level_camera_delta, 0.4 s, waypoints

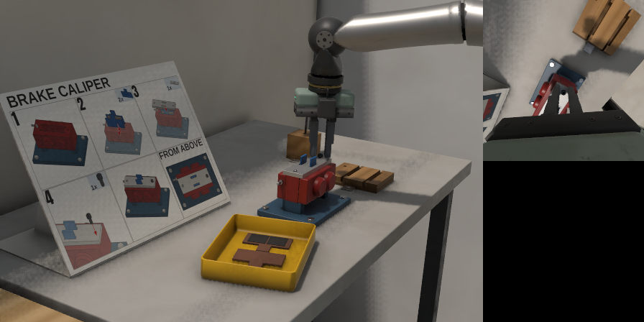R 171 417 1382, 0 100 0, 100 0 3, 17. Camera 524, 1 31 95, 100 -4 0

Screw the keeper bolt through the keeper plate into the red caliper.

R500500499500461500483
